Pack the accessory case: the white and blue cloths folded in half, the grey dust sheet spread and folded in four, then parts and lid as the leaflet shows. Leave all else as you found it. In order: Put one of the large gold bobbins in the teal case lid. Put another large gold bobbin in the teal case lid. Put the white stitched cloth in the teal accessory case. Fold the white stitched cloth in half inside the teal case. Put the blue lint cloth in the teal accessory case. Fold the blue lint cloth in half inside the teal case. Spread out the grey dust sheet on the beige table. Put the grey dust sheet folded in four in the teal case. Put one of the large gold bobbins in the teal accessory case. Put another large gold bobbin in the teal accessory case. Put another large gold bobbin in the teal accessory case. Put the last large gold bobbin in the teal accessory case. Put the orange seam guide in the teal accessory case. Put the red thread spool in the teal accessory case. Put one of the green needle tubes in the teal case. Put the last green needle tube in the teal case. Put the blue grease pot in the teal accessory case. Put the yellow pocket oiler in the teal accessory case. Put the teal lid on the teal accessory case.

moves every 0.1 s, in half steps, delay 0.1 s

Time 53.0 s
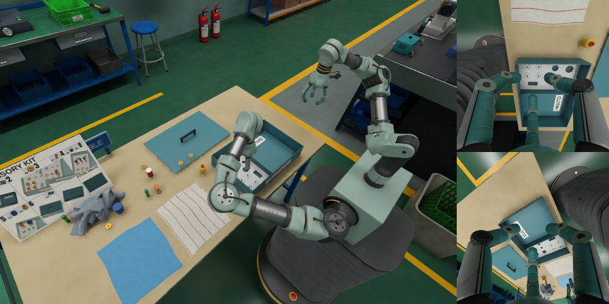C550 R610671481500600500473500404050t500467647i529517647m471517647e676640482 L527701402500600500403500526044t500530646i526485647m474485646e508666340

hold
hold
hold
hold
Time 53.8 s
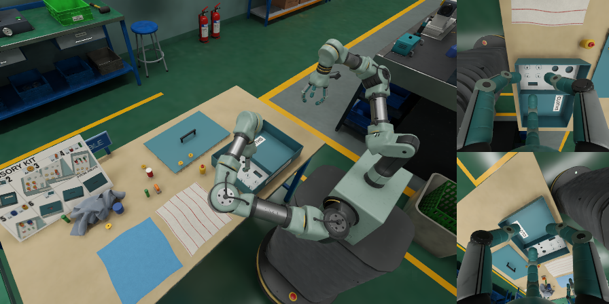C550 R611671481500600500473500404050t500467647i529517647m471517647e676640482 L527701402500600500403500526044t500530646i526485647m474485646e508666339

B501505500
B502513500
B503523500
B504533499
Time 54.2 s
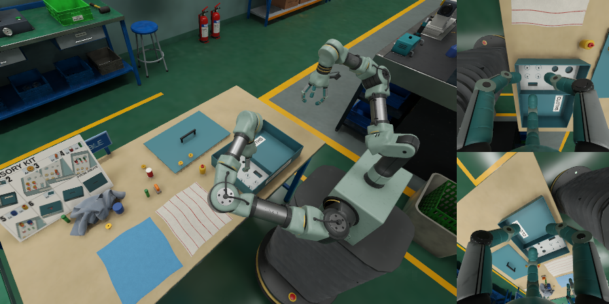C550 R610671480499600500473499404050t500467647i529517647m471517647e674640481 L527701401499600500403499526044t500530646i526485647m474485646e506666338

B506542499
B507550499
B508556500
B509562500
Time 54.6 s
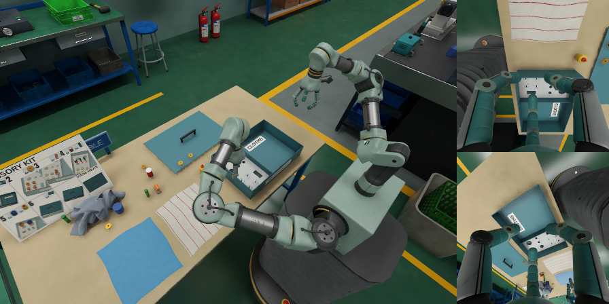C550 R597671470500600500473500404050t500467647i529517647m471517647e661640471 L513701391500600500403500526044t500530646i526485647m474485646e493666328

B509566499
B510570499
B510572499
B510574499
